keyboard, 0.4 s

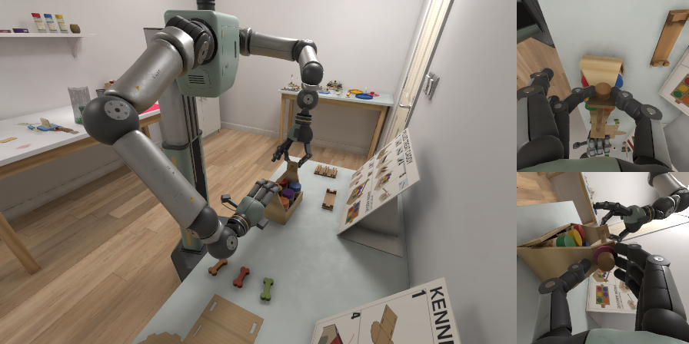R 41 434 594, 52 -2 86, 17 -98 -13, 35, tips 0 -27 145, 23 25 146, 0 25 146, -23 24 146. L 146 419 774, -13 97 -22, 86 0 -50, 18, tips 0 19 144, 23 -78 145, 0 -17 145, -23 -77 145. Base. Camera 566, 1 51 86, 100 -2 0

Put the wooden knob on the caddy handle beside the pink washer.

R> d2 s1 k25 l42 x1 L> x15
